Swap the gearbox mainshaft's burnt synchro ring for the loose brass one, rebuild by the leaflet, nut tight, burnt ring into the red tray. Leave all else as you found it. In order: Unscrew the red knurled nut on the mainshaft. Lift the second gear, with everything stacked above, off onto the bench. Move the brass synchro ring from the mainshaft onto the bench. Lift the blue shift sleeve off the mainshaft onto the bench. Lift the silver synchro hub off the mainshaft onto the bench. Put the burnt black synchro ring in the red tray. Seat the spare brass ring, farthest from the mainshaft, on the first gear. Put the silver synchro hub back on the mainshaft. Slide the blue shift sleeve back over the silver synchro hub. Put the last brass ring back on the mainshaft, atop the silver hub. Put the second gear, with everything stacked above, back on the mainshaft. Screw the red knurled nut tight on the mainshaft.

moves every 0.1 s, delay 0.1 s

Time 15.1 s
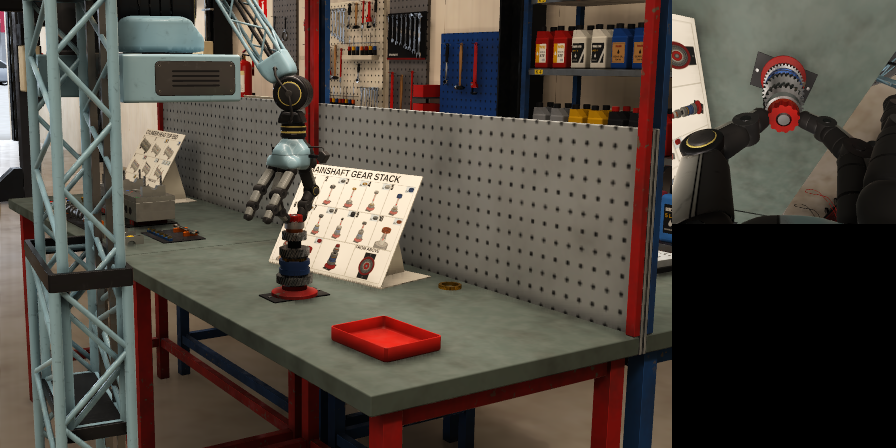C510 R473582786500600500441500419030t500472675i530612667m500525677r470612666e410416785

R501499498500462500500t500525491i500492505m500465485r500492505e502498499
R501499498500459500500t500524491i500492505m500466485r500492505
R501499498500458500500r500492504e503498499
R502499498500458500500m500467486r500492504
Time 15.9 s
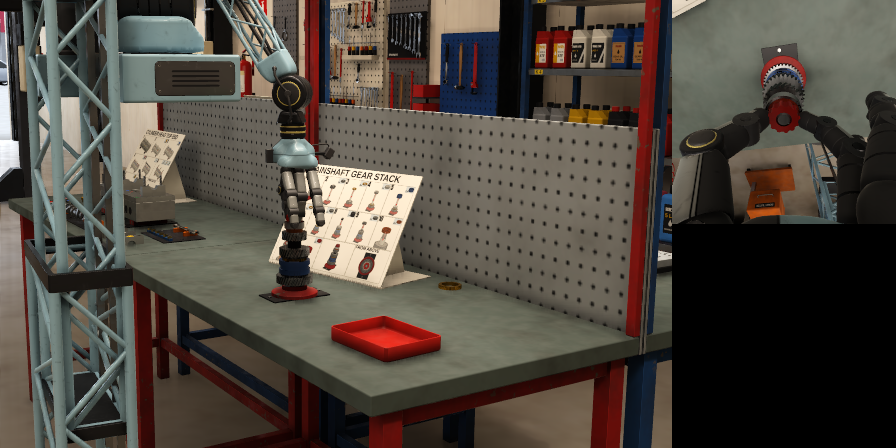C510 R473582785501600500550500414030t500472675i530600675m500525677r470595676e413414785

R502499500500456500500e521488495
R502499500500456500500
R503499500500457501500t500522492m500468487
R502499501500457500500t500520493m500472489
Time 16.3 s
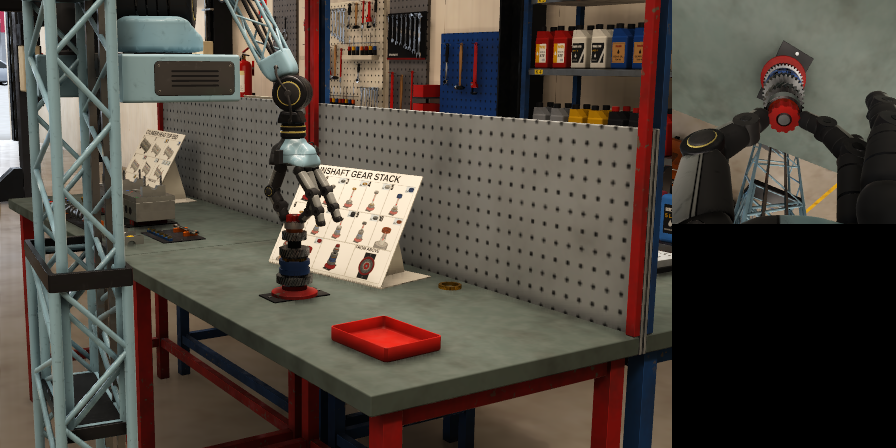C510 R474582785501600500592500460030t500472675i530600675m500525677r470595676e420410783

R501499501500457500500t500520493m500473490e509496497
R502499501500457500500t500519494m500473490
R501499502500457500500t500517494m500476491e507497498
R501499502500457500500
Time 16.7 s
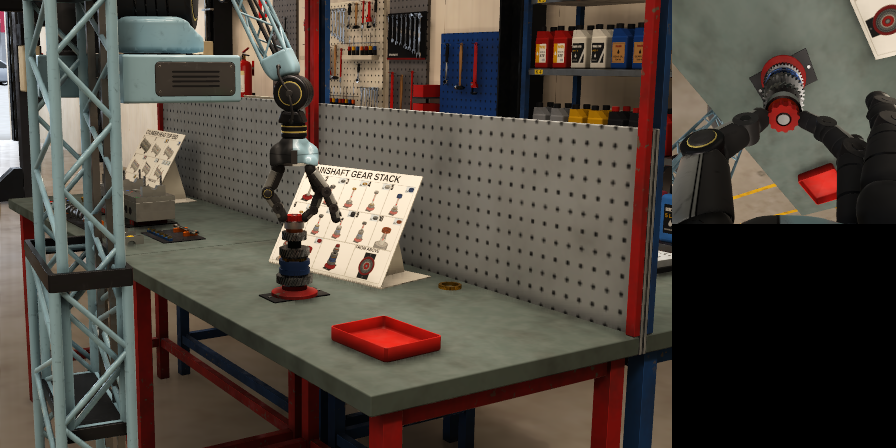C510 R474582785501600500598499521030t500471675i530600675m500525677r470595676e424408782

R501500502500457500500m500477491
R500500502500456500500e511495496
R500499502500455501500
R500499502499455501500
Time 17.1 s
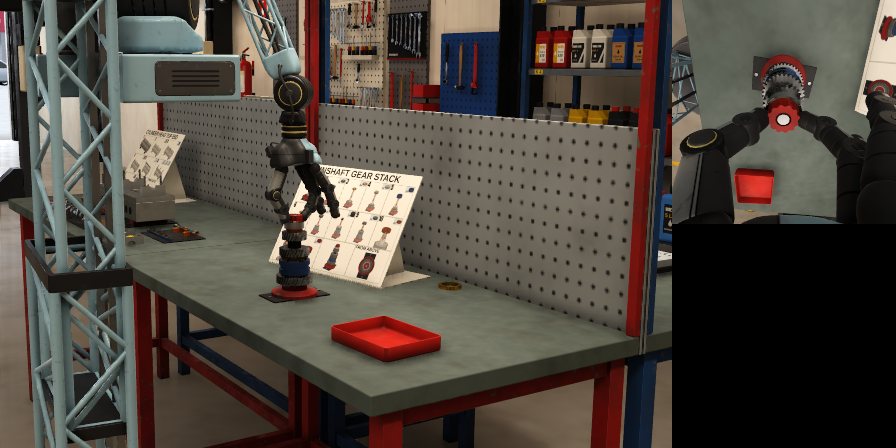C510 R474582786501600500566499575031t500471675i530600675m500525677r470595676e429406780

R499500502500455500500e514494496
R499500501500454500500
R498499501500453500500
R498500501500452501500
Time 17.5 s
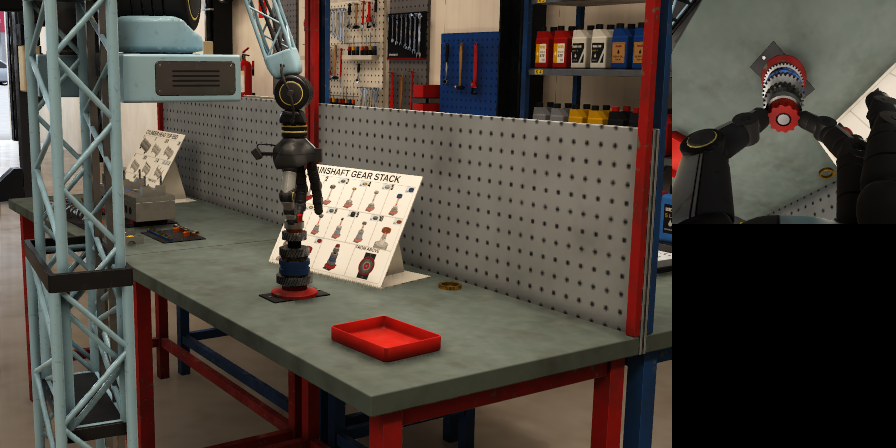C510 R474582786501600500507500600030t500471675i530600675m500525677r470595676e437403778

R498500501500451501500e522494491
R498499500499452500500t500513496m500483494
R498500500499460500500t500504499m500495499
R498500500500473500500t500499500m500500501
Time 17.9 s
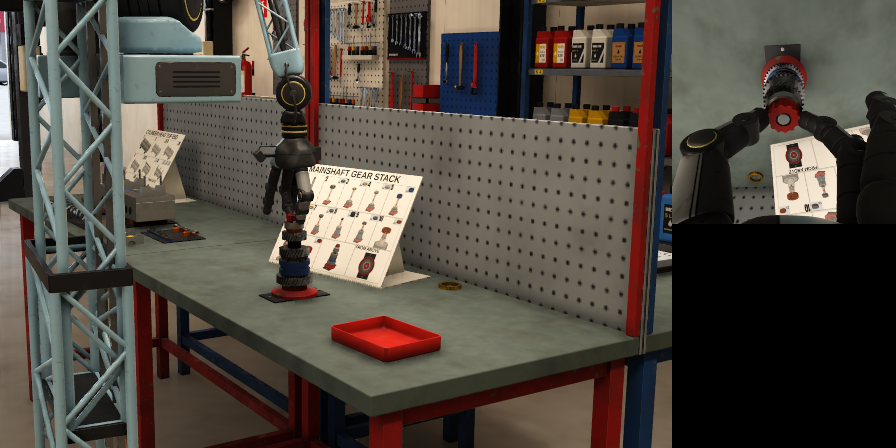C510 R474582786501600500448500585031t500471675i530600675m500525677r470595676e443401775

R499500499500497501500m500501500
R499500499500519500500t500499500e489503505
R499500500500537500500m500500499
R500500500500546500500t500497500m500502500e474507510
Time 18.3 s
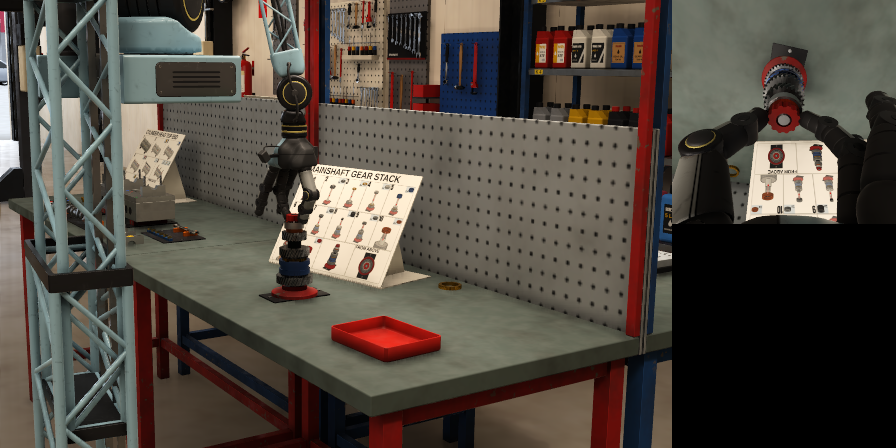C510 R474582786501600500445500583035t500469676i530600675m500527677r470595676e443401775

R501500500500549500500t500497499m500503500
R501500500500548500500e474508510
R501500499500546499500t500499500i500508495m500502500r500510495
R501500499500545499500i500514491m500502500r500519489e481507507
